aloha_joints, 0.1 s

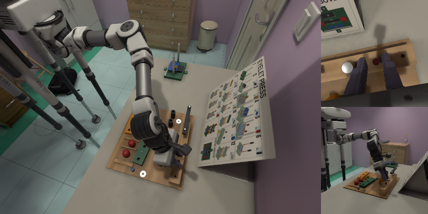R joints -6 101 102 78 102 72 -75, 848 -323 96, 44 -1 -90, -1 -100 0, 25. Torso joints 610. Base. Camera 852 -489 639, -19 56 -81, 97 26 -5
[-0.103, 1.756, 1.783, 1.365, 1.784, 1.262, -1.317, 0.22, 0.610, 0.000, 0.000, 0.000]

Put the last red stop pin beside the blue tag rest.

[-0.102, 1.742, 1.794, 1.366, 1.798, 1.250, -1.325, 0.22, 0.610, 0.000, 0.000, 0.000]
